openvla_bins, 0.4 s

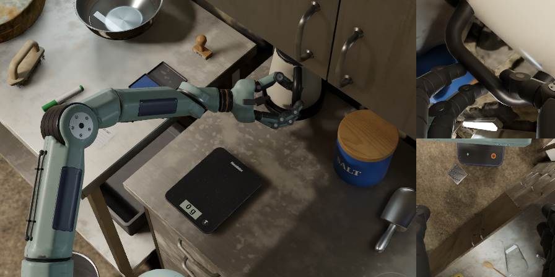R -46 371 1044, 5 55 83, -1 -83 55, 152, tips 0 -92 177, 15 90 178, -15 90 178. L 229 -97 1684, 98 0 22, 2 -99 -12, 29, tips 0 31 175, 15 -35 177, -15 -5 176. Camera 1505, -5 -55 -83

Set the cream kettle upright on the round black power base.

128 128 128 128 128 128 255 128 128 128 128 128 128 128 128 128 129 129 129 120 129 129 26 128 148 135 128 107 134 128 111 137
